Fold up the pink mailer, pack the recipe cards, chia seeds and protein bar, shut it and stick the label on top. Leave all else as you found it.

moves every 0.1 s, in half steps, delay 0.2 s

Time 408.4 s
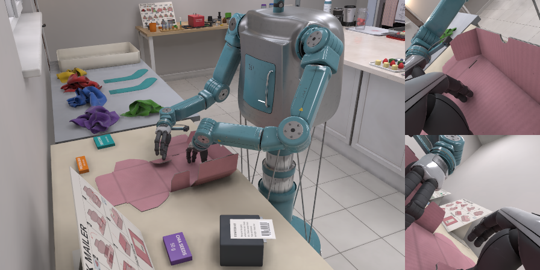C526 R453663554492571430492429430050t515515624i521580626m504580625e509635648 L487674545497600500543502410095t516506624i521397625m504395625e561619496

R468474556519488503500t500505500i500495500m500494500 Lm500505503
R480486529527482506500m500490500 Lt499498500
R489492509532478508500i500495500m500495500 Lt499499500
R493494503534478507500t500504500i500494500m500495500
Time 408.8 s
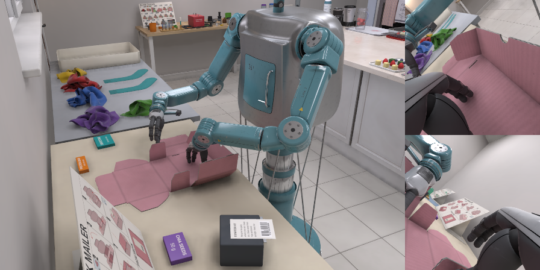C526 R447655567494577436498436423046t515517624i521578626m504577625e503631659 L487674545497600501543502410095t516506624i521397625m504396625e561619496

R494496501534478507500t500503500
R494496501534480507500t500504500
R495496498532480508500t500502500i500497500 L509534496m500505502
R497496497532478508500t500506499i500494499m500497499
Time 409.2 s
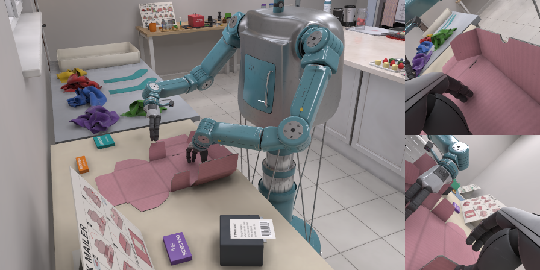C526 R446654568498590456514456411035t516521624i521571626m504571625e492624660 L487674545497600501543502410095t516506624i521397625m504396625e561619496

R497498497534478507500t500501500i500499500m500499500
R496498495534478507500i501502500
R496496495534478507500m500501500
R498496496534478507500m500501500
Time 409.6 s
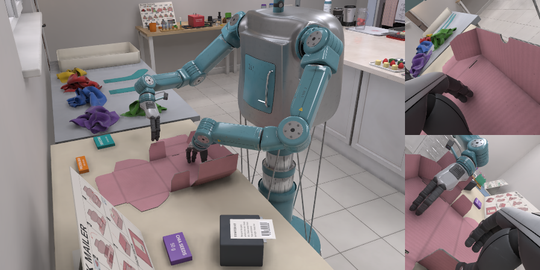C526 R445653569498597478530479407028t516525624i521568625m504569625e483617655 L487674545497600500543502410095t516507624i521397625m504396625e561619496

R497498497527482506500 Lm500505503
hold
hold
hold
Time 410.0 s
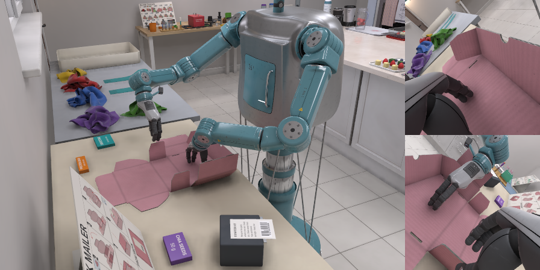C526 R445652569495600498543500410031t515524624i522570626m504570625e477610647 L487674545497600500543502410095t516507624i521397625m504396625e561619496

hold
hold
hold
hold
Lm500505504
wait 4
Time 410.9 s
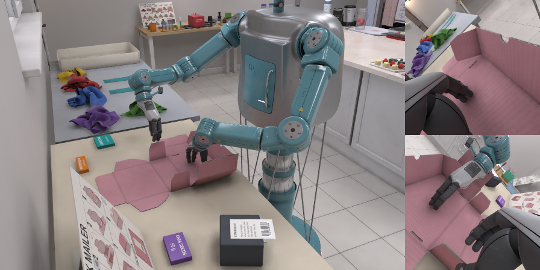C526 R445652569495600498543500410031t515524624i522570626m504570625e476609646 L487674545497600501543502410095t515506624i521397625m504396626e561619496

hold
Lm500505502
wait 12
R496524495t500502500i500497500m500498500
R494546492t500505499i499496499m500499500
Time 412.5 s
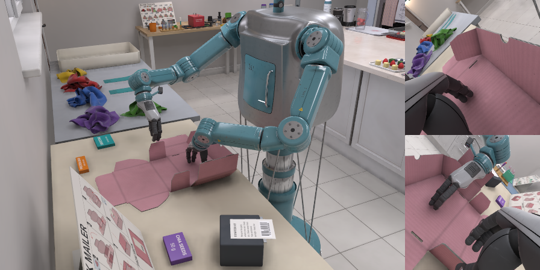C526 R445652569495600498543500410031t515524624i522570626m504570625e476609646 L487674545497600501543502410095t515507624i521397625m504396625e561619496

R496554491t500502500i500497500m500498500
R495546494t500504500i500497500 Lm500504503
R497540497t500510498i500493499m500496499
R497534499t500501500i500499500m500499500
